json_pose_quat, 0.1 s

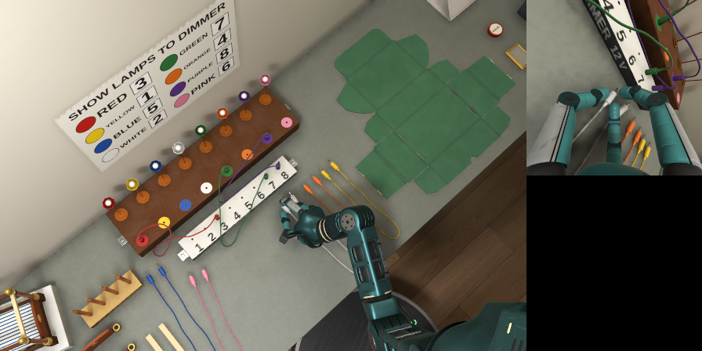R 443 -251 800, 71 -29 -64, -4 -92 38, 19, tips 0 -18 152, 15 9 152, -16 9 152. Base. Camera 352 89 2211, 13 -27 -96, -91 -41 0
{"arm": {"position": [0.443, -0.251, 0.800], "rotation": [0.187, 0.903, 0.060, 0.382], "gripper": 0.019, "thumb": [0.000, -0.018, 0.152], "index": [0.015, 0.009, 0.152], "middle": [-0.016, 0.009, 0.152]}, "base": [0.000, 0.000, 0.000]}

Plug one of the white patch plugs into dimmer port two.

{"arm": {"position": [0.443, -0.251, 0.799], "rotation": [0.187, 0.903, 0.059, 0.381], "gripper": 0.020, "index": [0.016, 0.008, 0.152]}}
